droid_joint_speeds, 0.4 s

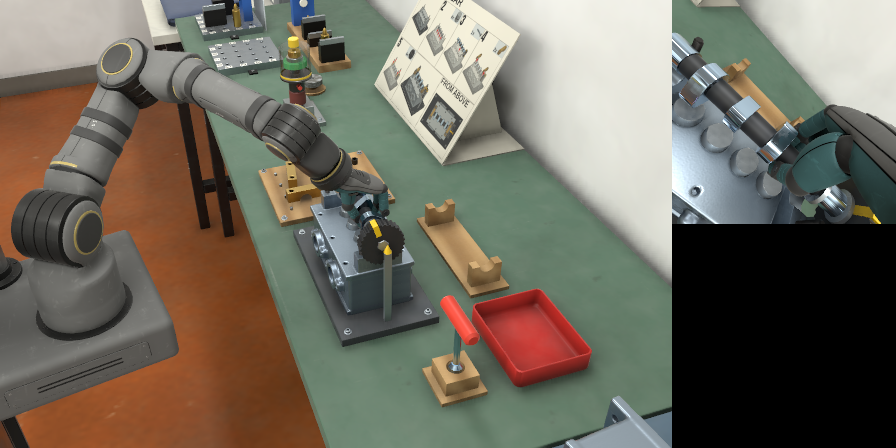R joints 136 -55 82 112 89 66 -66, 486 -160 129, 0 1 -100, 98 -19 0, 0, tips 13 36 102, 17 47 104, 4 41 103. Torso joints 515. Base. Camera 54 -957 784, 35 73 -59, 89 -46 -4

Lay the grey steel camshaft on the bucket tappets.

[0.01, -0.01, 0.07, 0.05, 0.06, -0.06, -0.06, 1.00, 0.000, 0.000, 0.000, -0.001, -0.004, -0.001, 0.000, 0.003, 0.006, 0.000, 0.000, 0.000, 0.000]
